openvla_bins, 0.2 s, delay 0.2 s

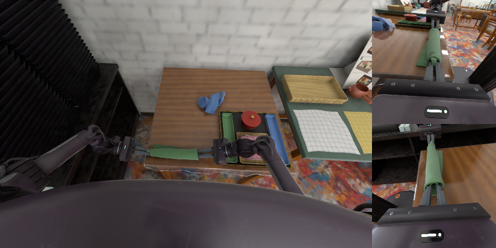R 73 147 726, -86 21 46, 5 -86 50, 13. L -192 140 737, 95 20 24, -6 87 -49, 5. Base. Head 3 60. Camera 1433, 0 -50 -87

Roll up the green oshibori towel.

133 127 126 128 128 128 31 128 128 128 128 128 128 0 128 128 128 128 128
